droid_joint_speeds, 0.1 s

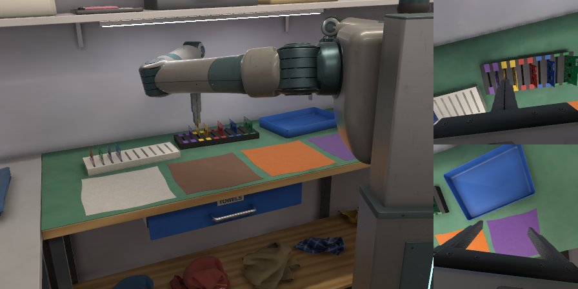R joints 91 8 -83 74 -91 97 -114, 669 29 160, 0 0 -100, 0 -100 0, 128. L joints 75 63 -70 82 82 -96 38, 624 537 92, 0 0 -100, 34 -94 0, 1. Torso joints 653. Base. Camera -877 389 534, 94 5 -34, 4 -100 -4

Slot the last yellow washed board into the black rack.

[0.00, 0.00, 0.00, 0.00, 0.00, 0.00, 0.00, 0.00, -0.01, 0.00, 0.00, -0.02, 0.00, 0.01, -0.02, 1.00, 0.000, 0.000, 0.000, 0.00]
